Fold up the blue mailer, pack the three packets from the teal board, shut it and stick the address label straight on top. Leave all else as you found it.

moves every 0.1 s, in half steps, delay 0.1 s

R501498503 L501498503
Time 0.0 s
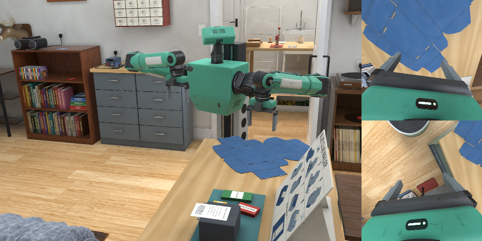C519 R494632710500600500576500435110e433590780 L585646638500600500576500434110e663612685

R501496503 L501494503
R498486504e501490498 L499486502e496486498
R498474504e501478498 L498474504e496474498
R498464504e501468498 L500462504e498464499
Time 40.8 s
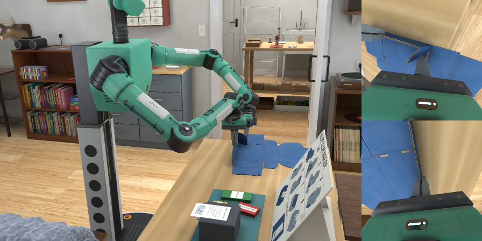C519 R558672657504600499403504524002e495633588 L574679679482588456522547586000e542590777

L458498481497498497500
L479498493499498497500
L538496498507500499500
R495510498499500497500 L592494500511502500500
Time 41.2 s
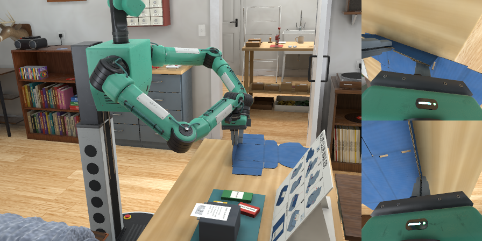C519 R558672657504600499403505524002e495633588 L571679676485589457522545586000e543588774

R489514495493500473500 L614494519501500503500e505526465
R483518494484500444500 L609500545488498501500e496536494
R477522498481500430500 L604502567478496499500e490548513
R475524502481500434526 L596506570476496500500e489556506
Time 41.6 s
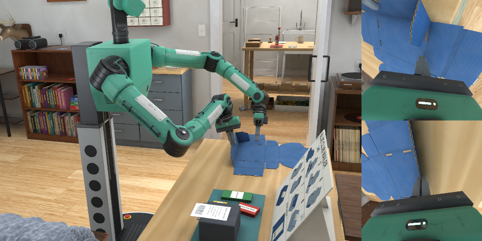C519 R557673657533594492409534523002e491635583 L592679682484587454521548585000e544593771

R482518501489500462500 L584518562480496500500e491554487
R493506501497500488500 L563530544487498499500e495548467
L536530523
R496496500503498503540 L512526508
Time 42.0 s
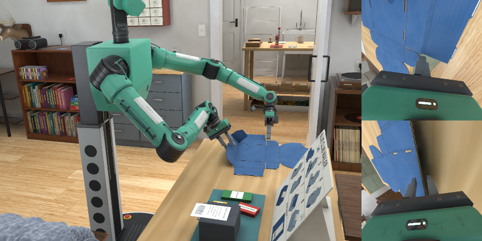C519 R554676657555583486420556520028e485639579 L609684694485581443520559578000e541604768

R492468503510496511540 L502514501
R496444505521496521520
R521452503533494533500
R547476497540490542500
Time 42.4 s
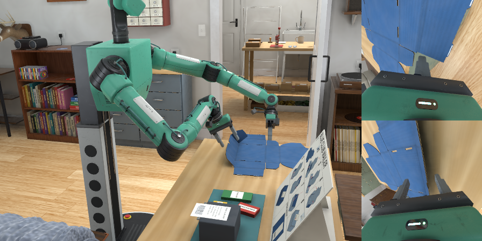C519 R555668658542591500412541524069e486636578 L609686694485581443520559578000e541606767

R564486494546490545500
R567492498549490542500
R568520511555492525500
R567550526556494508500
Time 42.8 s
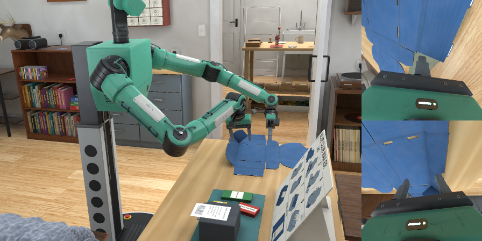C519 R570668658513593535403504525069e490634581 L610686694486581443520559579000e541606767

R550570525543498498500
R533568519527500493500
R513558510513500495500
R503542503
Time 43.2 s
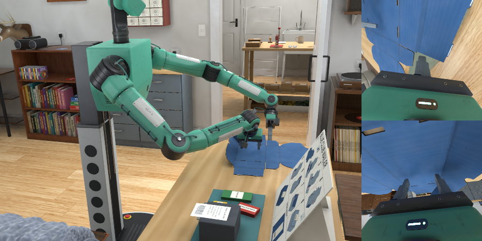C519 R578682663513582556403499524069e488641588 L610686694486581443520559579000e541606767

R497522501
hold
L500502500
hold
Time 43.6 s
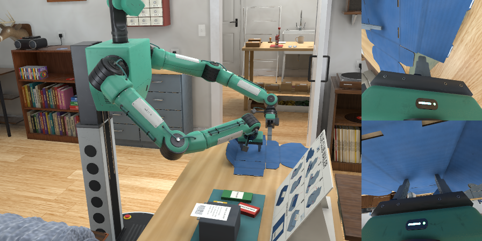C519 R578682663513581557403499523069e488641588 L609686694486581443520559579000e541606767

L500498496
R496526500 L505498480496500500500
R496530500 L507496466489500504500
L503486469474500508500
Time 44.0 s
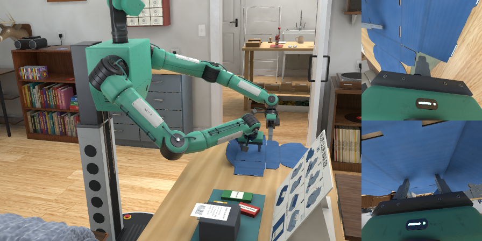C519 R578682663513581557403499523069e488641588 L610686691485579440519562576000e541608763

L499474482460500510500
R497530503 L496472485465500508500
L496476485480500504500
L496470480503500499500
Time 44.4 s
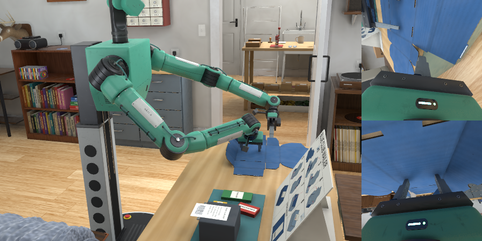C519 R578682663513581557403499524069e488641588 L610681688481564426516577562000e540612762

L496468480522500495500e516452514
L496466476530500492500
L495474473533500491500
L493482468532500493500
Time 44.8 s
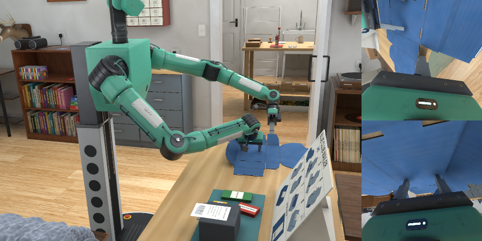C519 R578682663513581557403499524069e488642588 L609675683484577438519564575000e543602764

L490490465532500493500
L489498462535500492500
L489502462535502490500
L491506463531514485500
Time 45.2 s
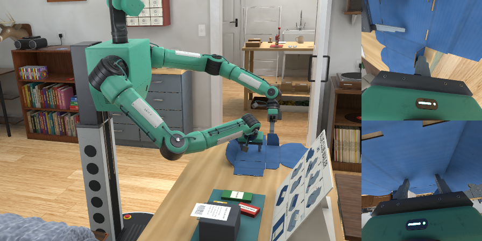C519 R578682663513581557403499524069e488642588 L607674675489591459523542588000e546593755

L492512465526530481500e504478434
L494518471520542480500e500490438
L494520475515550481500e500500443
L495526482515556482500
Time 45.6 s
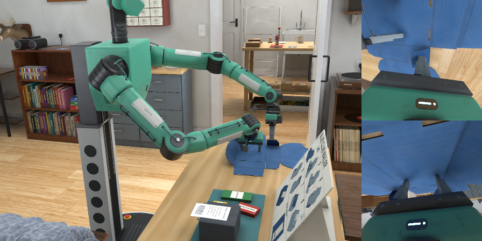C519 R578682663513581557403499524069e488641588 L605677669494597477552523583000e547590743

L496526485516556485500
L497524492512552488500
L499512497509548491500
L508480512503546493500
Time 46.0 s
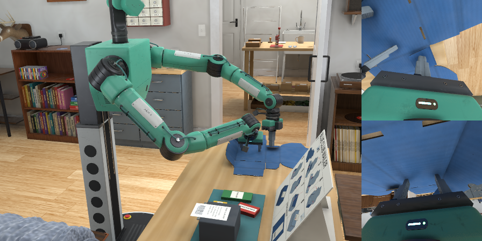C519 R578682663513581557403499524069e488641588 L605681667496599487581510558000e546593736

L516448523501548494530
L521438531505552494500e508464510
L515446529512556492540e505464498
L506456525514558493540e503466497
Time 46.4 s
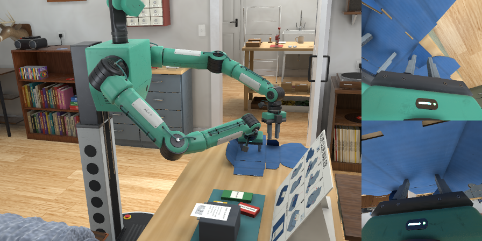C519 R578682663513581557403499524069e488642588 L608670672498600493597504524050e547586739

L497462525513560495540
L477476527509560500538
L463488523505556504500
L471496515502534505500
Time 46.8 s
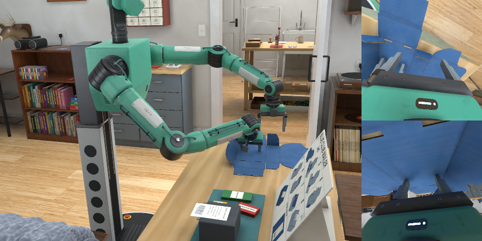C519 R578682663514581557403499524069e488641588 L605665676498600500599502485108e548581742

hold
L497500501
L500502500500500500500
hold
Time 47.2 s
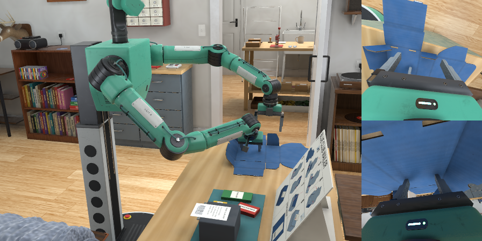C519 R578682663513581557403499524069e488641588 L602665678497600501597503475108e548580745

L500504500
L497524497
L494544495e499524482
L490540498e498516490
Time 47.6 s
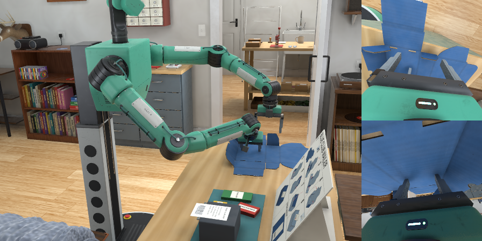C519 R578682663513581557403499524069e488641588 L602668677497600501597504475108e548581745

L486516502
L481494507500500504500
L477486507502502510500
L473482507505502513500
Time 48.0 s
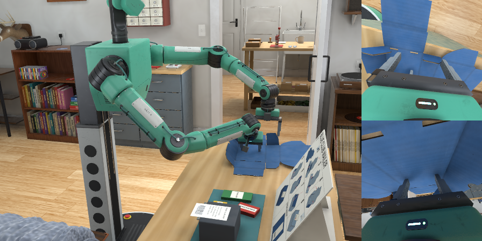C519 R578682663513581557403499524069e488641588 L599670678496600501597504475109e548582745

L468484507504500515500
L464486508505500518500
L460490510504500520500
L457496511
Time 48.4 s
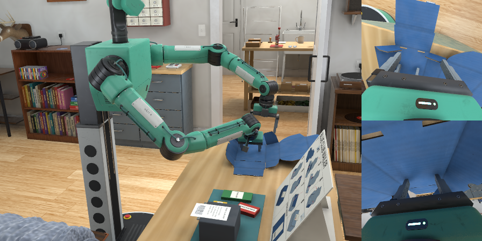C519 R578682663513581557403499524069e488641588 L594665678488599503596512475109e548580747

L457504513
Re499508508 L457510511e500496513
L462514511
L465516508
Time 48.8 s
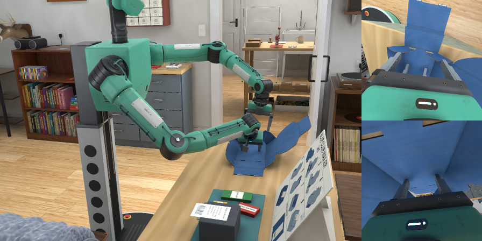C519 R578682663514581557403499524069e488641588 L587663680486599503596514476108e548577752

L470520508502502505492
L481526507499502493500
L491528505497500483484
L499526502497500488500
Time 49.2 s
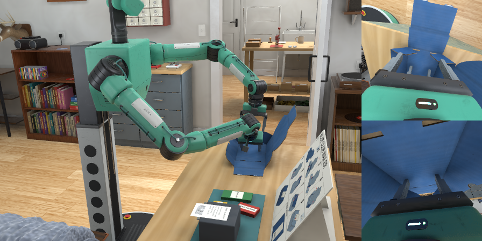C519 R578682663514581557403499524069e488642589 L582665681492600502597508475089e547576756

L504520500499500497480
L503524499
L503522497500500500482
L504526500
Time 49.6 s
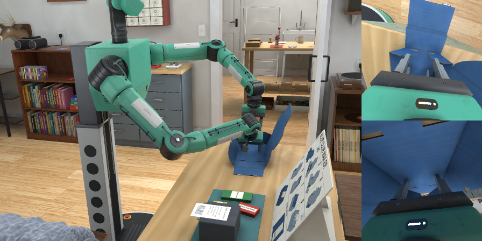C519 R578682663514581557403499524069e488641589 L583667681497600501597504475053e547575757

L504522500500500500485
L503528499499500497500
L502524496499500497492
L501528498499502497500
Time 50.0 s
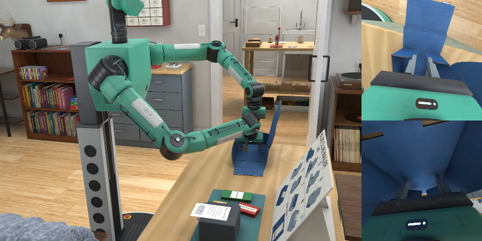C519 R578682663514581557403499524069e488641589 L584669680499600500597501475020e547577757

R495526496496500500460 L501528498e500510496
R490502469496502500460e487500475 L497528501e501508494
R483478431494502499460 L497528503502500501500
R470470401494500499460
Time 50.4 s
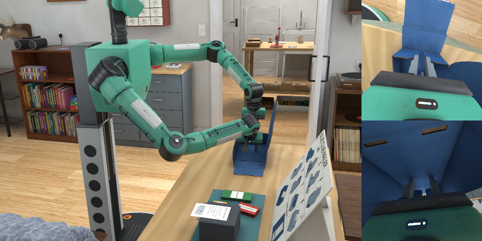C519 R577680656514582556403499525025e486641583 L584670680500600500597500475019e547576756

R459478387 L495528502
R462494380500500500500
R474502378503500499500
R493506380503500499500 L497528503499500502500
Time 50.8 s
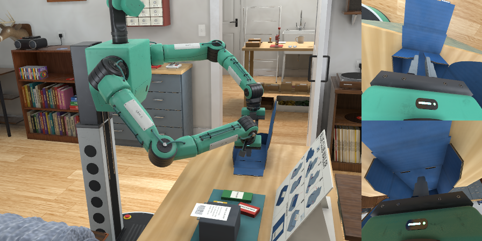C519 R570678631514582556403500525000e475639568 L584670680501600500597499475019e547576756

R517506385503500499500
R550506395
R569506411
R550502448
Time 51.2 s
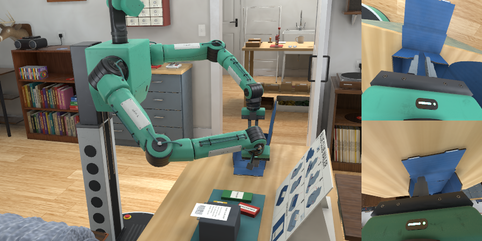C519 R579679608514581557403500524000e478634566 L584670680501600500597499475019e547576757

R519502482
hold
hold
hold
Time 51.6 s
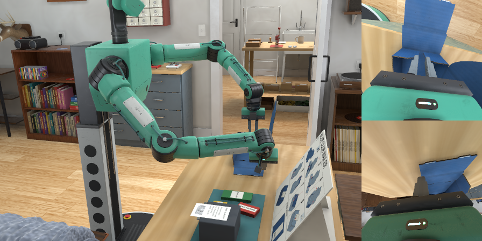C519 R581679606515581557403500524000e480633567 L584670680501600500597499475019e547576757

hold
R504502502
hold
hold
hold
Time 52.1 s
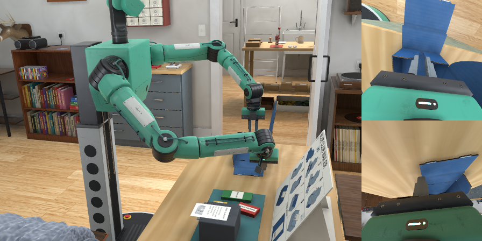C519 R582680606515581557403500524000e480633567 L584670680501600500597499475019e547576757

R530500502500502500500 L496530505501500503489
R553502509 L494530504
R547500532500502500500
R518498552499502497500
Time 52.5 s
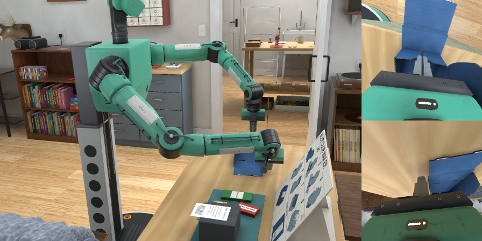C519 R589680609515581557403500525000e487631573 L584671680500600500597500475003e547577756

R478498554491502487500
R445498543480502476500e429532454
R437496542463504470500e428522450
R449496549444508473500e461510474
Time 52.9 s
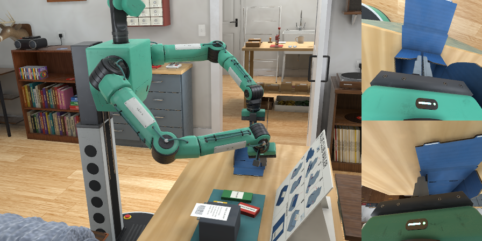C519 R581679618529585544405519526000e476636566 L584671680500600500597500475004e547577756

R472498562436514475500
R492496567440518477500
R511496562455516482500
R524500553471512487500
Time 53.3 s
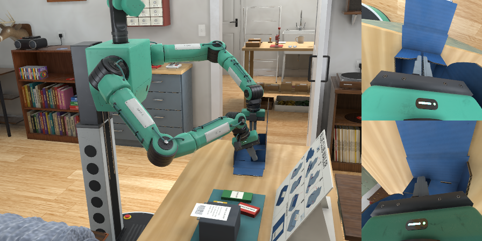C519 R578679631547588503414545523000e479637571 L584671680500600500597500475004e547577756

R543504541481508489500
R556506532486506487500
R548504515
R522502505
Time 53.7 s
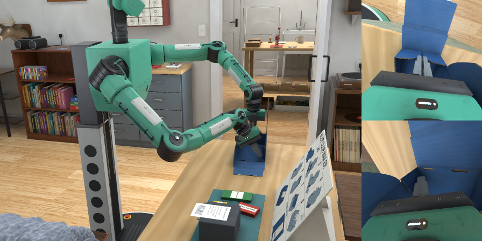C519 R587679638554584492419554522000e486638579 L584671680500600500597500475004e547577756

R470498504508498512500
R422496508516494527500
R400498488526492534500
R403500458535490534500
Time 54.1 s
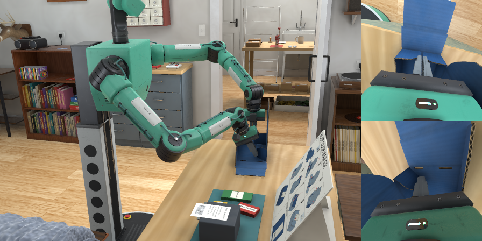C519 R578679639543590500412542524000e485638578 L584671680500600500597500475004e547577756

R420502429538490528500
R434502413538492524500
R432502417531494519500
R420502430524496515500
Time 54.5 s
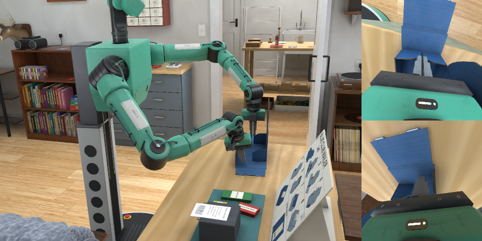C519 R560680621523593528405516526000e466637559 L584671680500600500597500475004e547577757

R418502472510498511500
R429502512499500508500
R463502543493500506500
R503500552491502505500
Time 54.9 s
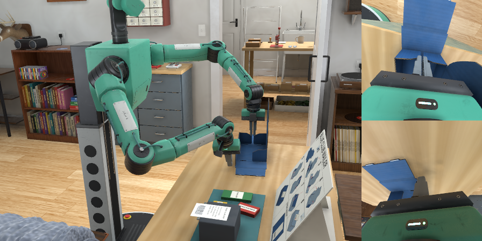C519 R546680619518593531404510526000e457637554 L584671680500600500597500475004e547577757

R544500533489502500500
R570500510487500494500
R573498504484502497500
R565498516479504502500
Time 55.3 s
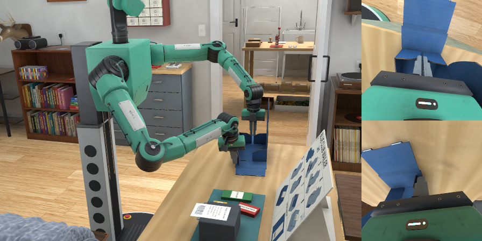C519 R558680625519596521404513526000e470637562 L584671680500600500597500475004e547577756

R553498533479504508500
R540498547481502513500
R524498557486502516500
R510500560492502518500
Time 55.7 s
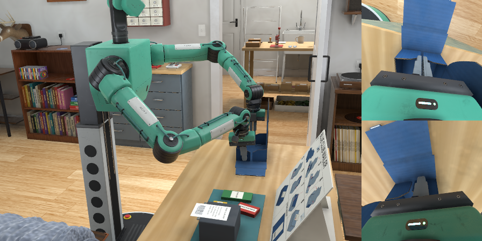C519 R566680632512599508404510526000e482636571 L584671680500600500597500475004e547577756

R491500559495500520500
R474500556495500520500
R473500540499500513500
R483496519500500504500
